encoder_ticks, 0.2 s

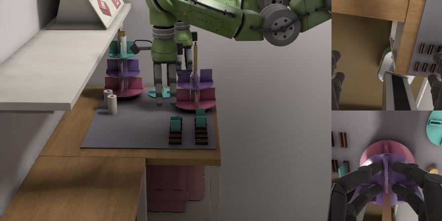R joints -8 -19 74 41 137 123 -144, 477 -145 151, -5 -1 -100, 32 -95 -1, 14, tips 18 -15 146, 18 15 146, -18 15 146, -18 -15 146. L joints 17 -32 83 59 123 144 -146, 431 301 232, 0 0 -100, 30 -95 0, 126, tips 18 74 147, 18 -74 147, -18 -74 147, -18 74 147. Torso joints 843. Base. Camera 88 1607 721, 23 -90 -37, -97 -25 -1
1962,1832,2892,2517,3611,3449,413,14,18,-15,146,18,15,146,-18,15,146,-18,-15,146,2236,1688,2995,2720,3453,3682,390,126,18,74,147,18,-74,147,-18,-74,147,-18,74,147,843,0,0,2048

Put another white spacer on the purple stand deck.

1962,1827,2917,2514,3595,3475,400,15,18,-17,146,18,17,146,-18,17,146,-18,-17,146,2237,1687,2995,2721,3453,3682,390,126,18,74,147,18,-74,147,-18,-74,147,-18,74,147,843,0,0,2048
